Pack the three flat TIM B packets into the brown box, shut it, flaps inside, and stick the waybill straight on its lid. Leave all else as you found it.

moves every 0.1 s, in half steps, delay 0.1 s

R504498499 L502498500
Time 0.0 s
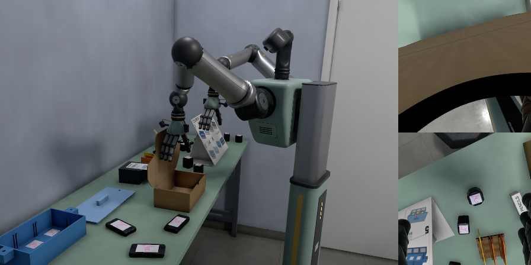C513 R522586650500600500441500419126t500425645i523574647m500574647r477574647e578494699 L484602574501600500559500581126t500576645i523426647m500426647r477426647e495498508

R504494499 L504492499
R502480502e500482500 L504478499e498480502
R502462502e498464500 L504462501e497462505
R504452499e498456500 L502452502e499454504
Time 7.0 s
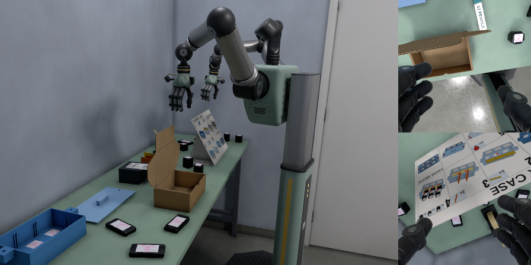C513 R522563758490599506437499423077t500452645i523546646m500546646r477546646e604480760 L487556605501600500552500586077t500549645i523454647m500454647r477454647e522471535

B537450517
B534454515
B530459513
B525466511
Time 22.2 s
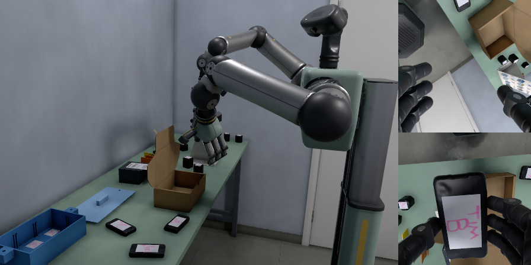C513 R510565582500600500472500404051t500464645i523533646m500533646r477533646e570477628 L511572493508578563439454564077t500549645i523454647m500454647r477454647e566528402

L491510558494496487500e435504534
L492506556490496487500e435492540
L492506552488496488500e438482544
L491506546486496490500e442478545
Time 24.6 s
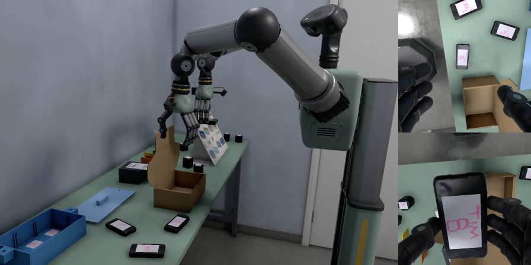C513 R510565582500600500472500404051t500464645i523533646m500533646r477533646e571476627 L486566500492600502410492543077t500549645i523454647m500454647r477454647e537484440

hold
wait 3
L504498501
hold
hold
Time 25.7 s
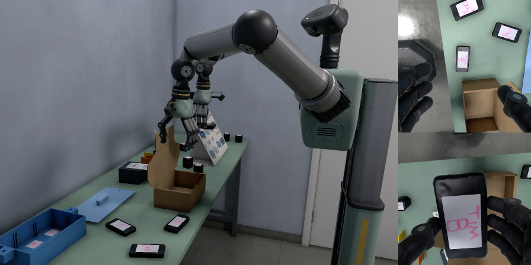C513 R507572581500600500472500404051t500464645i523533646m500533646r477533646e568479626 L487572501493600501410493543077t500549645i523454647m500454647r477454647e536486441

R453606487500502500500 L498568514
R453610487 L500568514500498498500e475524520
R455610485 L502568516500500498500
R455610487e457578456 L502566516500500498500
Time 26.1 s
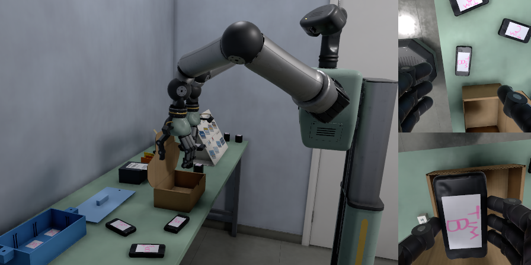C513 R496596578501600500471501404051t500464645i523533646m500533646r477533646e556494620 L485588504495600500409496542077t500549645i523454647m500454647r477454647e530492445

R462608492498502502500e463578455 L502566514500500498500
R471606494 L500568514502500498500e471552519
R481596497e478584477 L500568516502500498500e470556517
R490590500e483584484 L500568516500500498500e473548522
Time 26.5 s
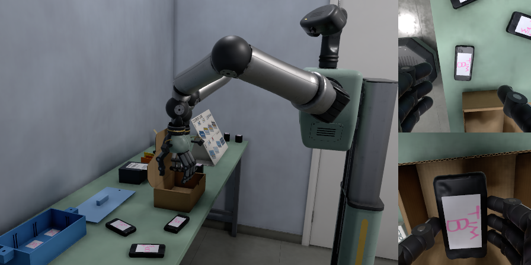C513 R488620576501600500470500405051t500464645i523533646m500533646r477533646e548510611 L485603507498600501409497542077t500549645i523454647m500454647r477454647e524500449

R496586503e489578483 L500566516500500498500e475554522
R500582502e494580485 L502562514500500498500e479554519
R500570502e494570485 L503546508500498498500
R502556502e500556486 L503528506
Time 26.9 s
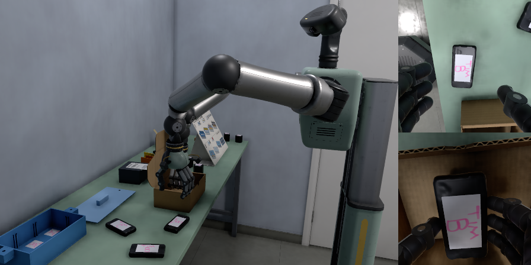C513 R487639575501600500470500405051t500464645i523533646m500533646r477533646e546528608 L485618510500600500409500542077t500549645i523454647m500454647r477454647e519511452

R502540502e500550488 L503512504500500500500
R504532499
R504518501
hold
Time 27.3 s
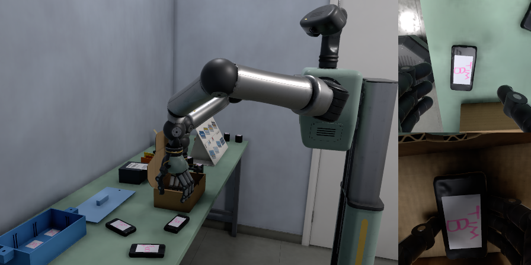C513 R487649576500600500470500405051t500464645i523533646m500533646r477533646e546538606 L485620511500600500409500542077t500549645i523454647m500454647r477454647e518513454

R502498502
hold
Rt500510498i500495499m500495499r500495499
Rt500503500i500498500m500498500r500498500
Rt500499500i500501500m500501500r500501500
hold
Ri500501500m500501500r500501500
Rt500499500i500501500m500501500r500501500
Rt500497500i500503500m500503500r500503500
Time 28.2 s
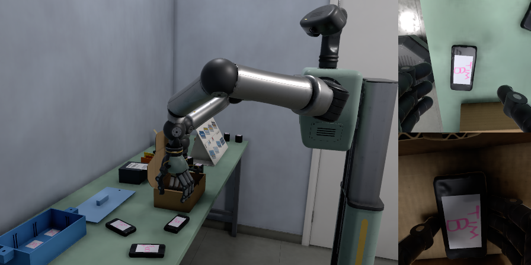C513 R487649576500600500470500405054t500462645i523534646m500534646r477534646e546539606 L485620511500600500409500542077t500549645i523454647m500454647r477454647e518513454

Rt500493500i500507500m500507500r500507500
Rt500490500i500510500m500510500r500510500
Ri500510500m500510500r500510500
Rt500495500i500506500
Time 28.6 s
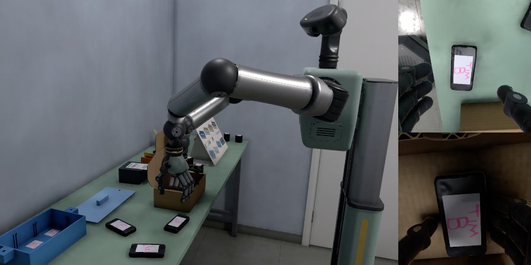C513 R487649576500600500470500405066t500457645i523540647m500540647r477540647e546538606 L485620511500600500409500542077t500549645i523454647m500454647r477454647e518513454

Ri500503500m500503500r500503500
R504494501 L504500501
R504472501 L507518507
R504446499 L510538515
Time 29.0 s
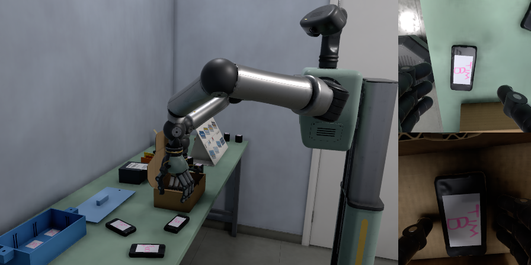C513 R487648576500600500470500405076t500452645i523546647m500546647r477546647e546538606 L485620511500600500409500542077t500549645i523454647m500454647r477454647e518513454

R504424501 L513558520
R506410501 L514570524
R508406501 L513570520
R512404500e506438513 L510562515
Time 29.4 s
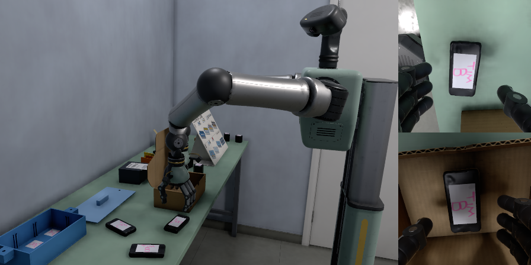C513 R487633575500600500470500405076t500452645i523546647m500546647r477546647e546528611 L487633515501600500409501542077t500549645i523454647m500454647r477454647e515520459

R520398501e511434517 L507556507
R529392504e518430526 L505550503
R537386506e522428527 L504542501
R539378504e529412520 L502532502
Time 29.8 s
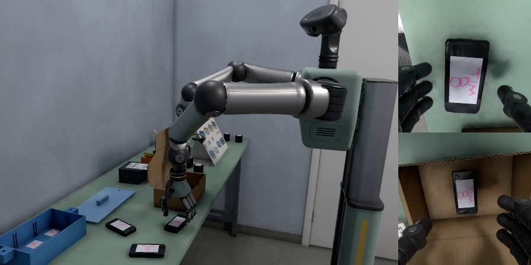C513 R491611576499600500470500405076t500452645i523546647m500546647r477546647e549513617 L488646517501600500409501542077t500549645i523454647m500454647r477454647e514529463

R537394504e530420510 L504518499
R531412503e530428499
R523438503e523446494
R514460502e512472496
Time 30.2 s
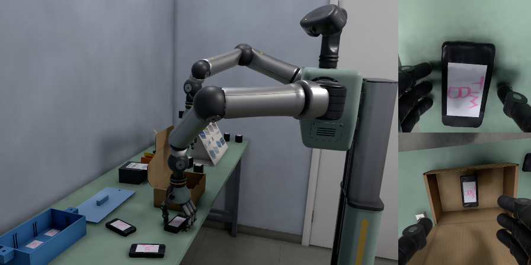C513 R498588577499600500470500405076t500452645i523546647m500546647r477546647e556495621 L488651517500600500409500542077t500549645i523454647m500454647r477454647e514532464

R509482503 L500498502
hold
R502500502
hold
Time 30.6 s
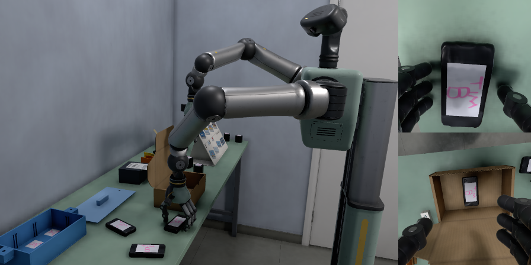C513 R499583577500600500470500405076t500452645i523546647m500546647r477546647e558490621 L488651517500600500409500542077t500549645i523454647m500454647r477454647e514531464

hold
hold
R504498501 Lt500497500i500503500m500503500r500503500
Lt500493500i500507500m500507500r500507500
Lt500490500i500510500m500510500r500510500
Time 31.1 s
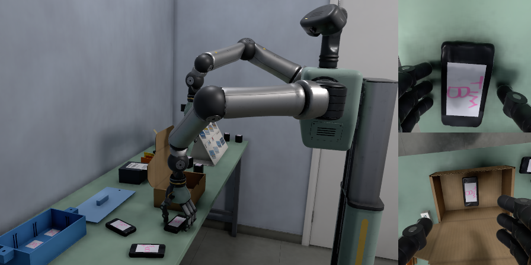C513 R499583577500600500470500405076t500452645i523546647m500546647r477546647e558490621 L488651517500600500409500542075t500548645i523455647m500455647r477455647e514531464

Lt500490500i500511500m500511500r500511500
Lt500489500i500511500m500511500r500511500
Lt500490500i500505500m500505500r500505500
Lt500500499i500505500m500505500r500505500
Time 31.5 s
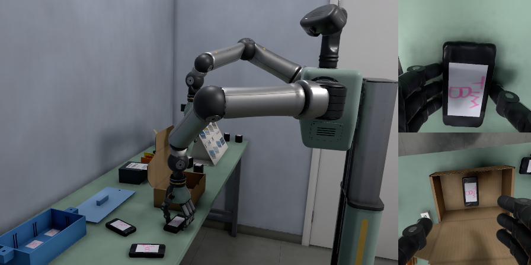C513 R499583577500600500470500405076t500452645i523546647m500546647r477546647e558490621 L488651517500600500409500542053t500538645i523467647m500467647r477467647e514531464

Lt500495499i500502499m500502499r500502499
Lt500490498i500505499m500505499r500505499
Lt500485497i500506499m500506499r500506499
R507498509500492500500 L502484502i500506499m500506499r500506499
R514496522500480502500 L502460502t500485497i500507499m500507499r500507499
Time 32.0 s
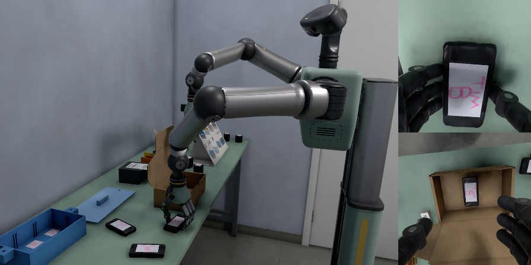C513 R499583577500600500471500404076t500452645i523546647m500546647r477546647e558490621 L488651517500600500409500542052t500537645i523467647m500467647r477467647e514531464

R520492539502466502500 L504432501
R529490556502452502500 L505406505500496500500
R535488567502440502500 L504394516500482500500e506440497
R538490575502434502500 L504394528500462500500e505446505
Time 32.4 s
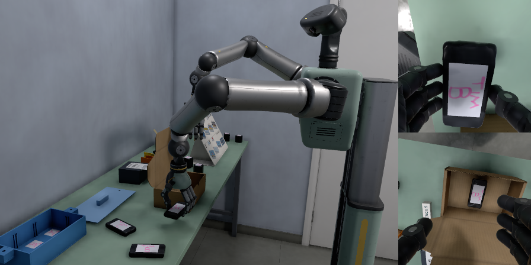C513 R503582587499600501500501400076t500452645i523546647m500546647r477546647e562487628 L488634518500600501408500539051t500536645i523467647m500467647r477467647e515524460

R536488577502434502500 L504406540500448498500
R536488575502434500500e547474541 L503422546500440498500
R536488573502434500500e547478539 L506440550498438498500
R536488573502432502500e546496551 L506450554498438500500
